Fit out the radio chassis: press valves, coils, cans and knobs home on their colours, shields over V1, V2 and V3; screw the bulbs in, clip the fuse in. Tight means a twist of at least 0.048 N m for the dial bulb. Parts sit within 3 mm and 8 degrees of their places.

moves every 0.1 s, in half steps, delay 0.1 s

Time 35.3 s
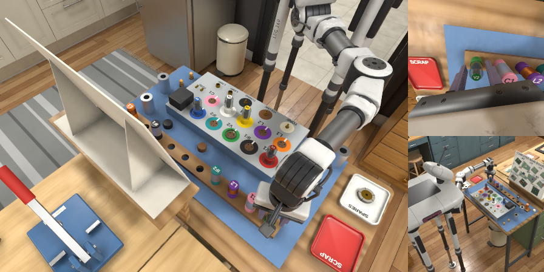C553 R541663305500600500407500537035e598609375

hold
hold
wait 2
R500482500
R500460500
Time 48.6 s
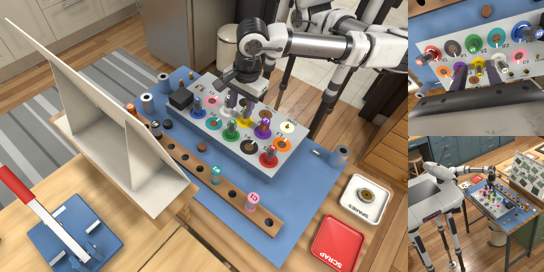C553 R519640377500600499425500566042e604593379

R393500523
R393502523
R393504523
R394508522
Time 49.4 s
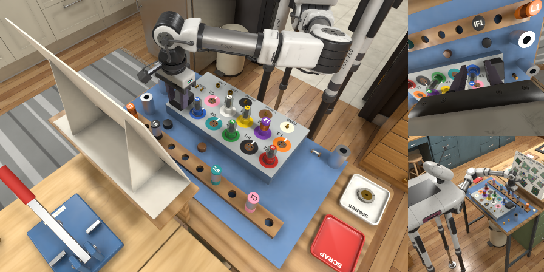C553 R474643386500600500425500566042e559594381

R397530521
R397530521
R400526521
R408520517
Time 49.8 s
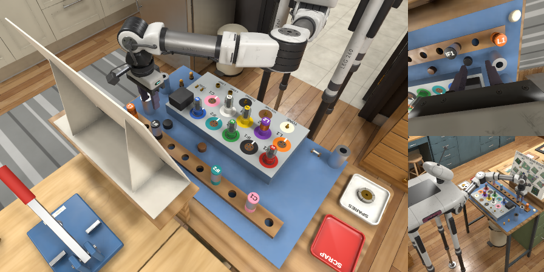C553 R452649391500600500425500566042e538599391

R432514513
R457510507499500502500
R480504502
hold
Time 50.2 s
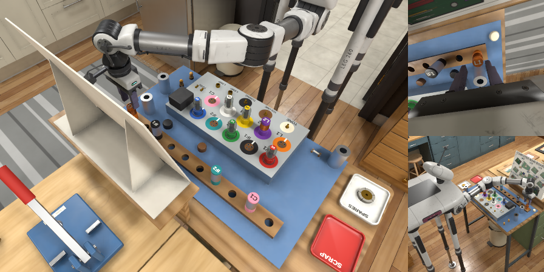C553 R439652393500600500425500566042e528601398

hold
hold
R500514500
R500530500
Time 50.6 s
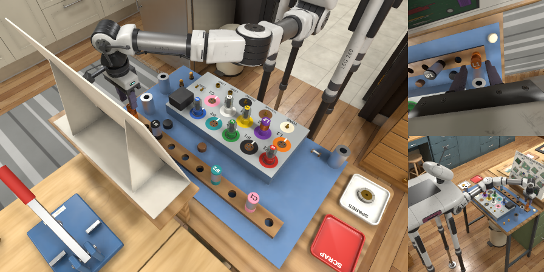C553 R439652393500600499425500566042e528601398

R501544498
R500546500
R500538500
R500526500
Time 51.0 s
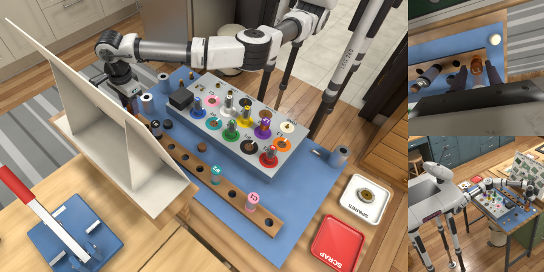C553 R439661393500600500425500566042e528606397

R500514500
hold
hold
R500498500500500500460
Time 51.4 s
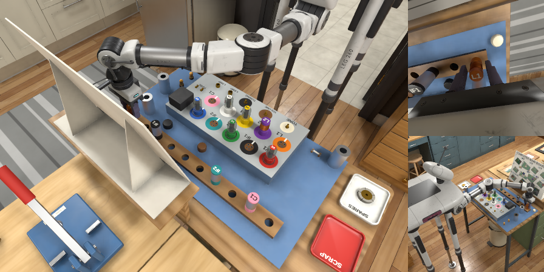C553 R439664393500600500425500566042e528607396

R500498500500500500460
R500500500500500500460
R500500500
R500500500500500500465
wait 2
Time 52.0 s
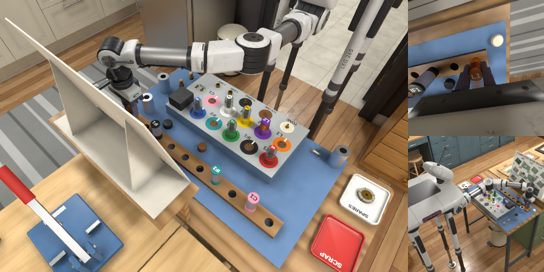C553 R439663393500600500425500566025e528606396

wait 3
R500482500
R504460498
R519434495
R539418489
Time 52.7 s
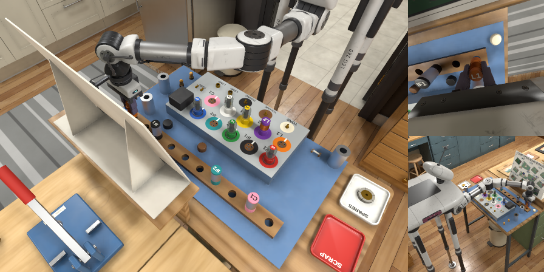C553 R439658393499600499425500566025e529604397

R559412483
R572418480501500498500
R581428477
R585436475
